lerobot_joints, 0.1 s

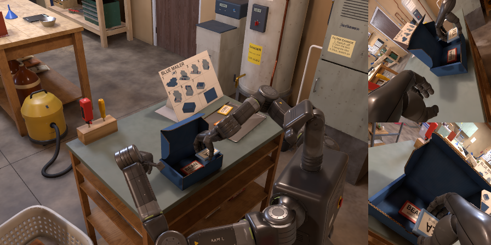R joints 115 21 -88 111 69 -99 98, 478 -25 976, 2 -2 -100, 98 -20 2, 54, tips 15 11 124, 21 79 125, 4 80 126, -13 78 122, -28 75 109. L joints 86 47 -45 80 100 -88 -38, 566 246 1007, 9 -8 -99, -35 93 -11, 24, tips 15 -27 125, 21 -66 126, 4 -66 126, -13 -67 122, -28 -69 109. Torso joints 193. Base. Camera -87 936 1874, 48 -68 -55, -81 -58 2
{"right_j1.pos": 115.1, "right_j2.pos": 20.8, "right_j3.pos": -88.1, "right_j4.pos": 111.3, "right_j5.pos": 69.5, "right_j6.pos": -99.2, "right_j7.pos": 98.4, "right_grip.pos": 56, "right_thumb_x.pos": 15.5, "right_thumb_y.pos": 10.8, "right_thumb_z.pos": 124.2, "right_index_x.pos": 21.0, "right_index_y.pos": 79.3, "right_index_z.pos": 125.5, "right_middle_x.pos": 3.6, "right_middle_y.pos": 79.8, "right_middle_z.pos": 125.9, "right_ring_x.pos": -12.7, "right_ring_y.pos": 78.5, "right_ring_z.pos": 121.8, "right_little_x.pos": -27.5, "right_little_y.pos": 75.3, "right_little_z.pos": 109.2, "left_j1.pos": 86.4, "left_j2.pos": 47.1, "left_j3.pos": -44.9, "left_j4.pos": 80.5, "left_j5.pos": 100.0, "left_j6.pos": -88.0, "left_j7.pos": -37.8, "left_grip.pos": 25, "left_thumb_x.pos": 15.3, "left_thumb_y.pos": -26.9, "left_thumb_z.pos": 124.9, "left_index_x.pos": 20.6, "left_index_y.pos": -65.9, "left_index_z.pos": 125.6, "left_middle_x.pos": 4.1, "left_middle_y.pos": -66.0, "left_middle_z.pos": 125.6, "left_ring_x.pos": -12.6, "left_ring_y.pos": -66.8, "left_ring_z.pos": 121.9, "left_little_x.pos": -28.0, "left_little_y.pos": -69.5, "left_little_z.pos": 109.2, "t1.pos": 192.8, "forward.pos": 0.0, "left.pos": 0.0, "turn_left.pos": 0.0}

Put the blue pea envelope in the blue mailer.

{"right_j1.pos": 113.1, "right_j2.pos": 17.0, "right_j3.pos": -89.5, "right_j4.pos": 102.4, "right_j5.pos": 66.1, "right_j6.pos": -95.6, "right_j7.pos": 94.2, "right_grip.pos": 40, "right_thumb_x.pos": 16.0, "right_thumb_y.pos": 23.5, "right_thumb_z.pos": 123.1, "right_index_x.pos": 20.9, "right_index_y.pos": 72.9, "right_index_z.pos": 125.0, "right_middle_x.pos": 3.7, "right_middle_y.pos": 75.6, "right_middle_z.pos": 125.2, "right_ring_x.pos": -12.6, "right_ring_y.pos": 77.5, "right_ring_z.pos": 121.8, "right_little_x.pos": -27.5, "right_little_y.pos": 75.3, "right_little_z.pos": 109.2, "left_j1.pos": 86.4, "left_j2.pos": 47.1, "left_j3.pos": -44.9, "left_j4.pos": 80.5, "left_j5.pos": 100.0, "left_j6.pos": -88.0, "left_j7.pos": -37.7, "left_grip.pos": 25, "left_thumb_x.pos": 15.2, "left_thumb_y.pos": -27.0, "left_thumb_z.pos": 125.0, "left_index_x.pos": 20.6, "left_index_y.pos": -65.9, "left_index_z.pos": 125.6, "left_middle_x.pos": 4.0, "left_middle_y.pos": -66.8, "left_middle_z.pos": 125.8, "left_ring_x.pos": -12.6, "left_ring_y.pos": -66.7, "left_ring_z.pos": 121.9, "left_little_x.pos": -27.9, "left_little_y.pos": -69.3, "left_little_z.pos": 109.2, "t1.pos": 192.7, "forward.pos": 0.1, "left.pos": 0.0, "turn_left.pos": 0.0}
